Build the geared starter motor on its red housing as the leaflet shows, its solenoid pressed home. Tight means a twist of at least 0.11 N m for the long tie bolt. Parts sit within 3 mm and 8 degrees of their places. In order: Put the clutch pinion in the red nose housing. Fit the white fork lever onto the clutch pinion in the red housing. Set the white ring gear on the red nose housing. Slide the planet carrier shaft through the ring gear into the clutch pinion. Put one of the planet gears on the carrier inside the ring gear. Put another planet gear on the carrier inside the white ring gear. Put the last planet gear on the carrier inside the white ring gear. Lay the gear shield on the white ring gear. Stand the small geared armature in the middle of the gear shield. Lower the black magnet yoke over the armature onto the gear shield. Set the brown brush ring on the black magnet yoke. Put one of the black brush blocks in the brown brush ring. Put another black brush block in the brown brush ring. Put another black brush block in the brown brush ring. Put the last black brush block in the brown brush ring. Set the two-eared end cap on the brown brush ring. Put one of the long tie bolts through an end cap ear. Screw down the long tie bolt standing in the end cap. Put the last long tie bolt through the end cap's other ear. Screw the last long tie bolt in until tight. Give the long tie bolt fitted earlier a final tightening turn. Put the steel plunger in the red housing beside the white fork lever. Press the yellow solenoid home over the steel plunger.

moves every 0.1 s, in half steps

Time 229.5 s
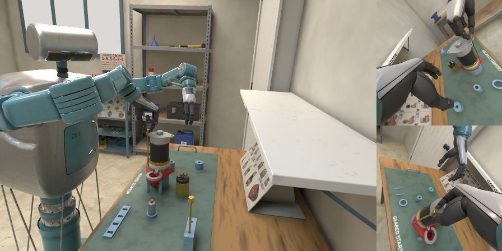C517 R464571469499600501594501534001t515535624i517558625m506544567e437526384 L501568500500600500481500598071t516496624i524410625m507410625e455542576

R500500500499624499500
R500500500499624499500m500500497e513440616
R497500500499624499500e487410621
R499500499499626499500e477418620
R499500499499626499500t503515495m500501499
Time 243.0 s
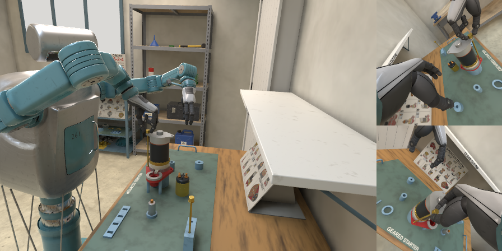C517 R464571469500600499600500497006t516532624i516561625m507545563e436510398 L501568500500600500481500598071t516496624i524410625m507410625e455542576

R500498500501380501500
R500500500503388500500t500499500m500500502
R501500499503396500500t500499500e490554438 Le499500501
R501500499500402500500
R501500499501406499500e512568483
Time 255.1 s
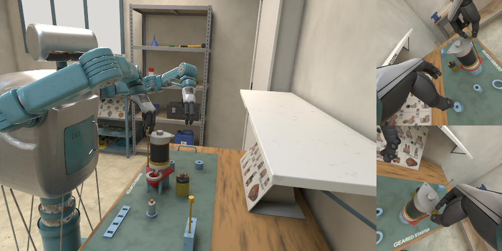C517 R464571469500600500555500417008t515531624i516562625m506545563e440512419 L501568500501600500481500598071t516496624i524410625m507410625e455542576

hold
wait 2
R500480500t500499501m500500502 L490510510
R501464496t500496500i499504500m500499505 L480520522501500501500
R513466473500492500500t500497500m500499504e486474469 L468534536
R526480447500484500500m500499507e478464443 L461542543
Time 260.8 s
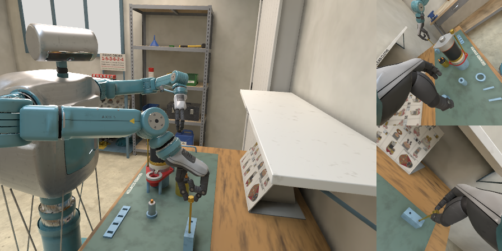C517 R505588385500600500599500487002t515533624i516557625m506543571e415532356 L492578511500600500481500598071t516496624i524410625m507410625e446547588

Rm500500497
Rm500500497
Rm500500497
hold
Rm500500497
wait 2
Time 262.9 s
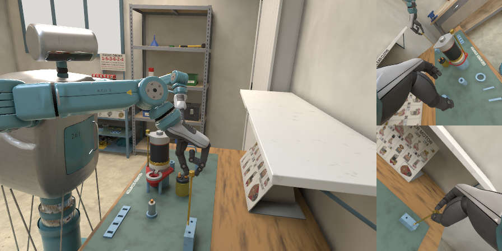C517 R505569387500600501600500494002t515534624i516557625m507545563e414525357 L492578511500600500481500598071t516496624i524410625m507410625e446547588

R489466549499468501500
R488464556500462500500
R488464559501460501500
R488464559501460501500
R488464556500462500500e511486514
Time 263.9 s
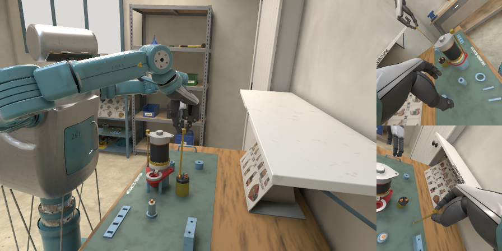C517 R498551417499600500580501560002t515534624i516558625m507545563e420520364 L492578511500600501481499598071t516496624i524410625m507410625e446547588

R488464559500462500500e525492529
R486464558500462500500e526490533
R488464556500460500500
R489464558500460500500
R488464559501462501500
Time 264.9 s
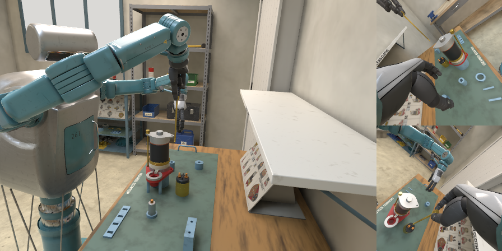C517 R491533448499600500521500598002t516534623i516558625m507545563e435515388 L492578511500600501481499598071t516496624i524410625m507410625e446547588

R488484556500462500500
R488488556500462500500
R486496558500462500500
R488502556500464500500
R491506542500472500500
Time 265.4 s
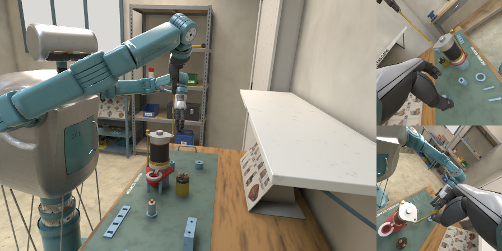C517 R488531463499600500487500599002t516534623i516558625m507545563e440514406 L492578511500600501481499598071t516496624i524410625m507410625e446547588

R494506528500480500500
R497504514
hold
R500500500500500500500
hold
hold
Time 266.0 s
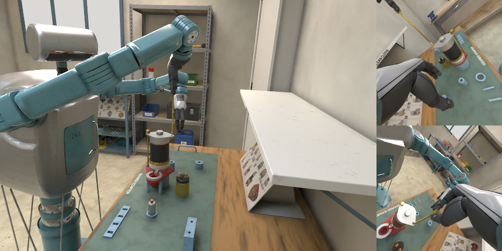C517 R487532466499600500481500598002t516534623i516558625m507545563e441514412 L492578511500600500481500598071t516496624i524410625m507410625e446547588

hold
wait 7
R500506500503500500500
R497512500506500500500
R499510499506500500500
hold
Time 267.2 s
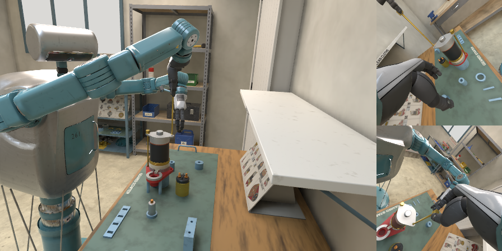C517 R487533465499600503481497598002t516534623i516558625m507545563e441516408 L492578511500600500481500598071t516496624i524410625m507410625e446547588

hold
hold
hold
R500504500
R499508501
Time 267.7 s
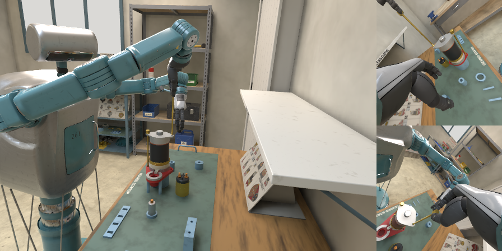C517 R487534466499600503481497598002t516534623i516558625m507545563e441516408 L492578511500600500481500598071t516496624i524410625m507410625e446547588

R500512500
R499512499
hold
R500502500
hold
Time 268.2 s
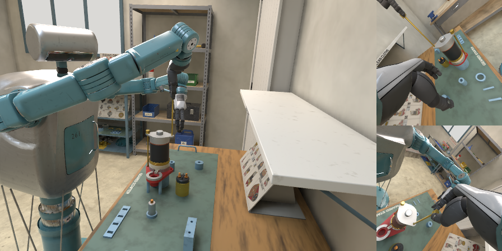C517 R487536466499600503481497598002t516534623i516558625m507545563e442518407 L492578511500600500481500598071t516496624i524410625m507410625e446547588

hold
hold
R500518500500498500500
R500540500500494500500e504520485
R501558499500490500500e505524479
R499564499500490500500e505530479
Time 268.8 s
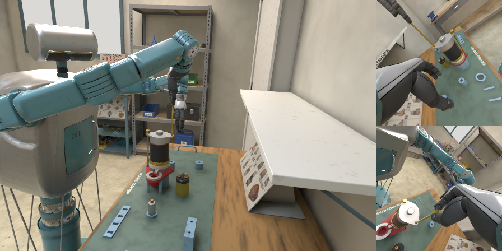C517 R487543466499600503477497597002t516534623i516558625m507545563e442521404 L492578511500600500481500598071t516496624i524410625m507410625e446547588

R500570500500490500500
R500568500501490499500t503512497
R501572499500488500500
R501568499500490500500
R499560501500490500500
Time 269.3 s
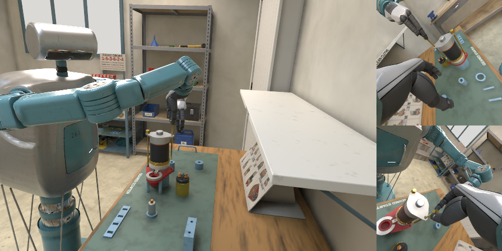C517 R487561465499600503468497595002t517534624i516558625m507545563e445531401 L492578511500600500481499598071t516496624i524410625m507410625e446546588

R499548499500492500500
R500528500
hold
hold
hold
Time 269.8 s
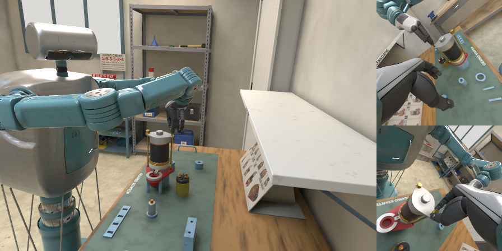C517 R487568465499600503465497593002t517534624i516558625m507545563e445535401 L492578511500600500481500598071t516496624i524410625m507410625e446546588

R500500500t500512496
hold
hold
R500504500499500499500
R499508501496500499500
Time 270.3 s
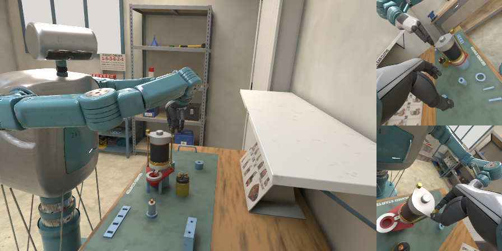C517 R487568465500600502465498593002t516534624i516558625m507545563e445536401 L492578511500600500481500598071t516496624i524410625m507410625e446546588

R499508501496500499500
R500508503497500497500e500494497
R501508501
R501508499
hold
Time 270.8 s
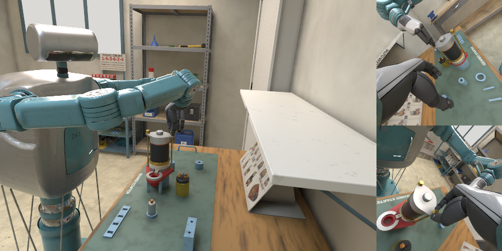C517 R487571465501600500465500594003t516534624i516557625m507545563e445535400 L492578511500600500481499598071t516496624i524410625m507410625e446547588

hold
hold
R501502501500550500500t501514495i502487495
R501502501500598500500t501517494i502485494e470474415
R500502500501612499500
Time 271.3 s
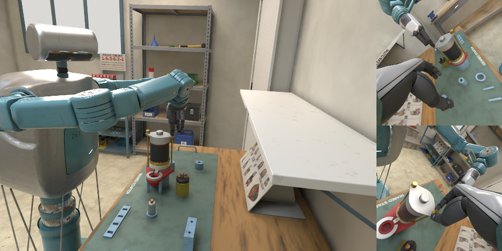C517 R487571466501600499498501600002t516533624i516557625m507545563e442533391 L492578511500600500481500598071t516496624i524410625m507410625e446547588

R500502500501604499500e461434446
R500502500503598500500
R500502500503594500500e469414502
R500502500501592501500
R500502500501594501500
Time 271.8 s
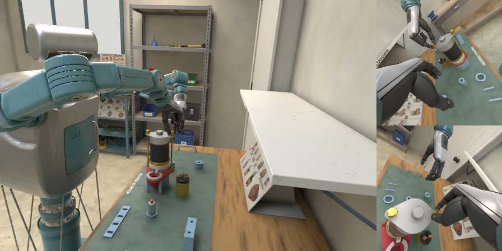C517 R487571465501600499576500565002t515534624i516557625m507545563e434514387 L492577511500600500481500598071t516496624i524410625m507410625e446547588

R500502500500598500500
R500502500500604500500e496446582
R500502500500614500500
R500502500500622500500e505472617
R500502500500626500500e518504613
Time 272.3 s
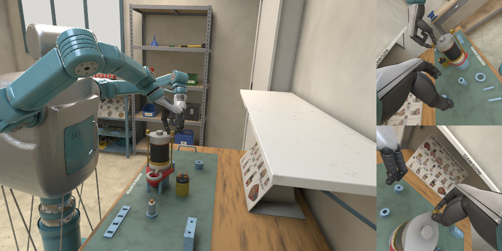C517 R488571465500600500597500475002t514534624i516557625m507545563e433501408 L492578511500600501481499598071t516496624i524410625m507410625e446547588

R500502500499626499500e540554595
R499502501500624500500e555600577
R497502500499606501500t503510497i502491497e543598564
R497502500500562503500t501502500i500498500
R496502501t500499500i500501500
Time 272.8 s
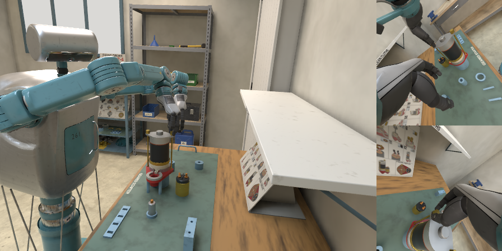C517 R488571465501600499538499407003t514534624i516558625m507545563e442518426 L492578511500600501481499598071t516496624i524410625m507410625e446547588

Rt500499500i499501500
Rt501498499i500502499
hold
Rt500498500
Rt500499500
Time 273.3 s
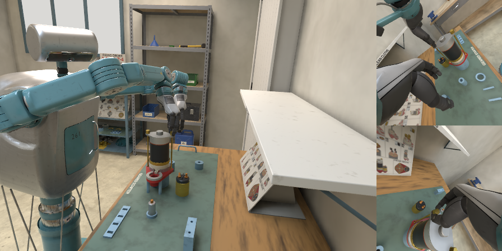C517 R487571465500600499537500407007t515531623i516561625m507545563e442518426 L492578511500600500481500598071t516496624i524410625m507410625e446547588

R500498500500482500500
R500496500500436500500e501492438
R500494497503396500500
R499496499503380500500
R500500500500378500500
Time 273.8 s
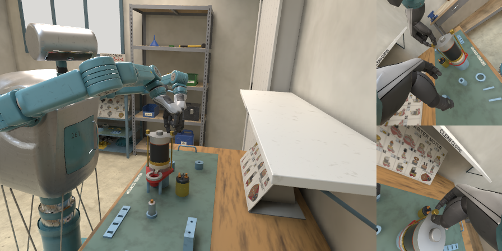C517 R487570465500600500584500446007t515531623i516562625m507545563e442517409 L492577511500600500481500598071t516496624i524410625m507410625e446547588

R501500501500376500500
R500500500500378500500m500500501
R499500499500382500500t500500501i499501501m500499505
R500500500501388501500t500499501i499502501m500499504
R501500501501392501500
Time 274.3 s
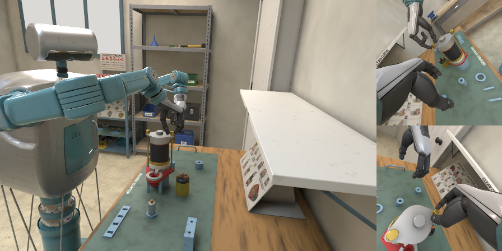C517 R487570465500600500587501549008t515531624i515563626m507544567e438527386 L492578511500600500481500598071t516496624i524410625m507410625e446547588

R503500500500396500500m500501503
R501500499500396500500m500501504
R503500500500396500500e526570536
R501502501500394500500t501504500i501495500m500499505
R500504500500386500500t501505500
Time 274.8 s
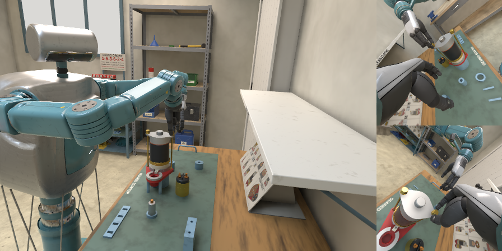C517 R487570465499600500512500599008t515531624i515563626m507544571e443542390 L492578511500600501481499598071t516496624i524410625m507410625e446547588

R499498501501396499500
R497500503501438499500t501504499i501494498
R499500501499498499500t501511497i502489496m500500497
R501502499496562499500t501518493i502484493
R501500499497604500500t501516494i502487495m500500497
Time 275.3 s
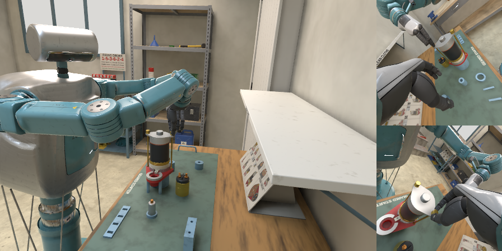C517 R487570466500600500483500599002t515533624i516557625m507543572e445543397 L492578511500600500481500598071t516496624i524410625m507410625e446547588

R500500497500614500500t501512496i501490496m500500497
R499500499501610499500t502513496i502488496m500500497
R500500500500608500500t502515495i502486494m500500497
R499500499500608500500t503516495i503485494m500500497
R499500499499610499500m500500497e505472520
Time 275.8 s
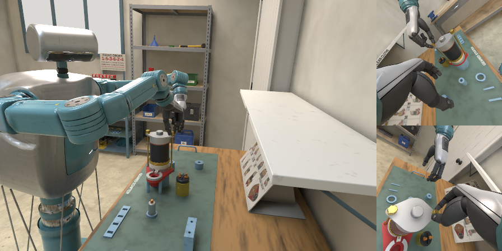C517 R487571465499600500573501568002t514534624i516558625m507543568e440537384 L492578511500600500481500598071t516496624i524410625m507410625e446547588

R497500500499614499500m500500497
R499500501500620500500e520462570
R499500501499624499500t503514495m500501498e520452589
R499500501499624499500e514444603
R497500503497624500500e501428616 Le500502500
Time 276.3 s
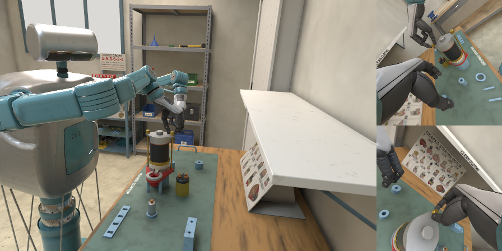C517 R487571465499600501595501468002t514535624i517558625m507544564e444527402 L492578511500600501481499598071t516496624i524410625m507410625e446547588

R499500501497626500500e494438623 Le501502499
R499500501497626500500m500501499
R497498503497594500500t502507498i501493497m500500499
R497500503497544500500t499500500i500501500m500499500
Rt500499500m500499501
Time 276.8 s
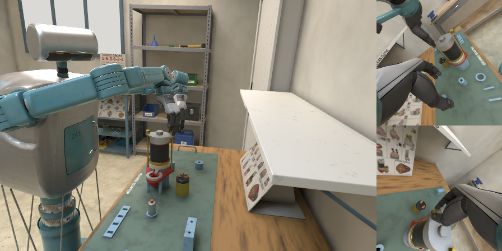C517 R487571465500600501537501407003t514534624i517560625m507545563e444522425 L492578511500600501481499598071t516496624i524410625m507410625e446547588

Rt500498500i500501500
Rt500497500i500501500
Rt500498500
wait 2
Ri500499499
hold
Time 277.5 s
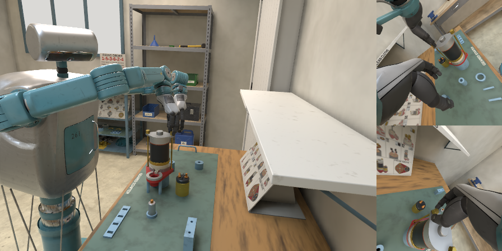C517 R487571465500600500537500407006t514532624i517562625m507544564e443522425 L492578511500600500481500598071t516496624i524410625m507410625e446547588

R501498499500470500500
R504498499501422499500e497478433
R504498496501388499500i500499500
R501500496500378500500
R500500500500378500500t500499500i499501500m500500502e485506387
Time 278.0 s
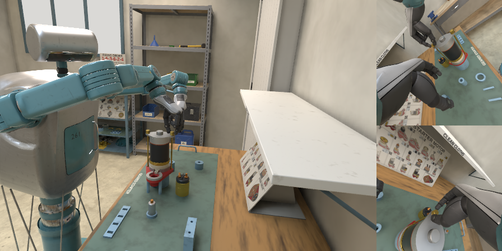C517 R488570465500600500588500452007t514531624i517561625m507544564e442519407 L492577511500600500481500598071t516496624i524410625m507410625e446547588

R500500500500378500500
R500498500501380501500m500500502
R501500499501384501500m500500502e484544421
R503500500503388500500t501500501i500501501
R501500501503394500500t501499501m500500502
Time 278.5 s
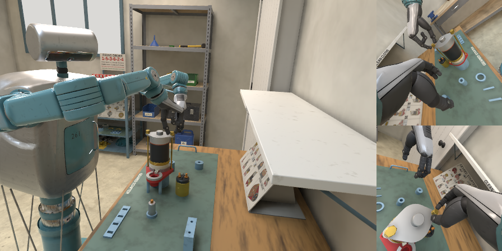C517 R487570465500600499584501554008t514530624i516563625m507544567e438527385 L492577511500600500481500598071t516496624i524410625m507410625e446547588

R503500500501398501500i499501500m499500502
R503500500500398500500i499500500
R501500501501396499500t500502500m499500506e528572543
R500502500500390500500t500506499i500496500m500500506
R500504497500384500500t500506500
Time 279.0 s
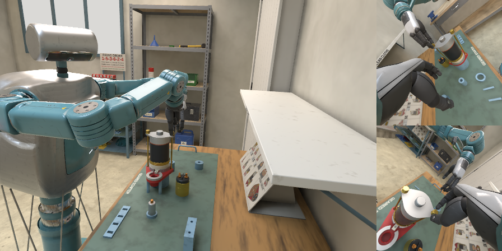C517 R488570465499600500506500600007t515532625i515563625m506543573e443542391 L492578511500600501481499598071t516496624i524410625m507410625e446547588

R499500501501408499500t500504500i501495500
R497500503500454500500t500504499i501496499
R500500500496518499500t501511496i501490497m500500497
R501500499496578499500t502518493i502485494
R501500499499610499500t502515494i502488495m500500497
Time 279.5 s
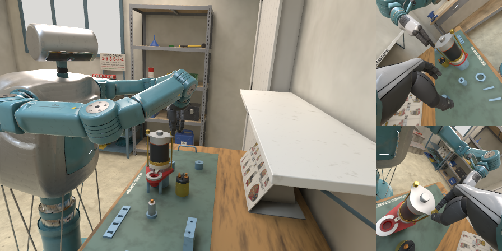C517 R488570465499600499490501599002t515535624i516559625m506544572e445543396 L492578511500600500481500598071t516496624i524410625m507410625e446547588

R501500499501614499500t501512496i502490496m500500497e470480420
R500498500501610499500t501514495i502487495m500500497
R500498500500608500500t501516494i502486494m500500497
R500500500501608501500m500500497e497474500
R500498500503612500500t502517494i503485494m500500497
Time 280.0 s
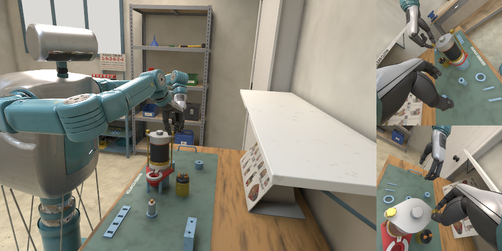C517 R488571465500600499578501563002t515535624i516559624m506544568e440536384 L492578511500600500481500598071t516496624i524410625m507410625e446547588

R501498501501616499500m500500497
R501498501500620500500
R501498501500624500500i502485495m500500497e521458596
R501500501500626500500e513442610
R501500501499626501500e496422619 Le499502501
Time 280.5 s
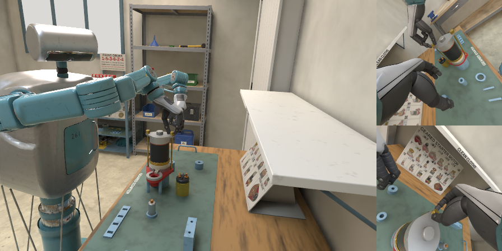C517 R487571465500600501592500461002t514535624i517558625m506544564e444526404 L492577511500600501481499598071t516496624i524410625m507410625e446547588

R503498500499626501500e493448622
R501498499499620499500t503514496i502488496m500501499
R500500500499580499500t501506499i500496499m500501500
R500500500499534501500t501500500i500501500m500500501
Rt501499500i500502500m500499501
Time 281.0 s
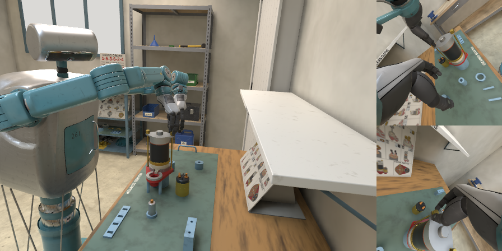C517 R488570465501600500536499407004t513533624i516559625m507545563e443522425 L492578511500600500481499598071t516496624i524410625m507410625e446547588

Rt501499500i500502500
R500500500i500502500
Rt501500499
hold
R500500500500494500500t501500499
R500500500500456500500i500499500e496484459
